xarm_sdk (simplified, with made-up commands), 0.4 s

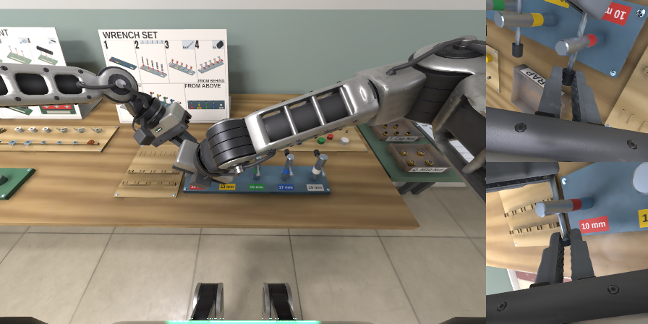R 369 122 81, 33 50 -80, 0 -85 -53, 9. L 445 127 88, 1 -55 -84, 1 84 -55, 12. Base. Head 0 50. Camera 117 0 427, 64 0 -77, 0 -100 0
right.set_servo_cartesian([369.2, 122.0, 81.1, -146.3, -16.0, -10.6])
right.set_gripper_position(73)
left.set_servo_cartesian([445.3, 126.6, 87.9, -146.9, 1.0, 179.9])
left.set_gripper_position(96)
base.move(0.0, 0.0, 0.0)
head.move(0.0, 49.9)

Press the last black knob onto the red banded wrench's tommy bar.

right.set_servo_cartesian([375.0, 120.5, 81.8, -146.2, -16.8, -11.5])
right.set_gripper_position(3)
left.set_servo_cartesian([440.1, 126.3, 86.0, -147.1, -0.1, 179.3])
left.set_gripper_position(3)
